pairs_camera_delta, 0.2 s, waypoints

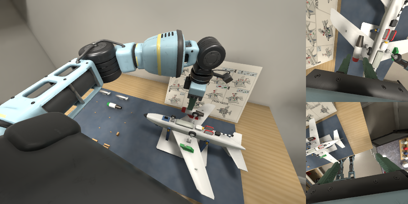R 422 52 139, 0 69 72, 88 35 -33, 110. L 157 6 480, 0 69 73, -35 68 -64, 37. Base. Head 29 46. Camera 549, 0 -69 -72

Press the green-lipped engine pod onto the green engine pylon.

R: position x=+0 y=+0 z=+0 | L: position x=-23 y=-11 z=+0 rotation rx=-0.1 ry=-0.1 rz=+0.1 | base forward=+0 left=+0 turn_left=+0.0 | head pan=-0.1 tilt=-0.1
